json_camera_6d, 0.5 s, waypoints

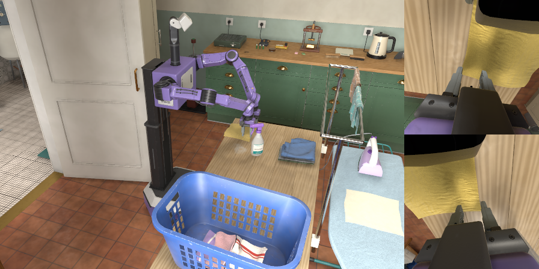R 301 0 2261, 4 85 52, 94 15 -31, 42. L 351 -65 2368, 4 86 52, -93 -16 33, 42. Base. Camera 2032, -1 -85 -53
{"right": {"position": [0.301, 0.000, 2.261], "rotation": [0.344, -0.499, 0.796, 0.938, 0.148, -0.313], "gripper": 0.042}, "left": {"position": [0.351, -0.065, 2.368], "rotation": [-0.369, 0.492, -0.788, -0.929, -0.163, 0.333], "gripper": 0.042}, "base": [0.000, 0.000, 0.000]}

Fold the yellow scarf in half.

{"right": {"position": [0.310, 0.007, 2.260], "rotation": [0.339, -0.502, 0.795, 0.941, 0.186, -0.283], "gripper": 0.042}, "left": {"position": [0.359, -0.058, 2.367], "rotation": [-0.370, 0.491, -0.789, -0.929, -0.209, 0.306], "gripper": 0.042}, "base": [0.000, 0.000, 0.000]}
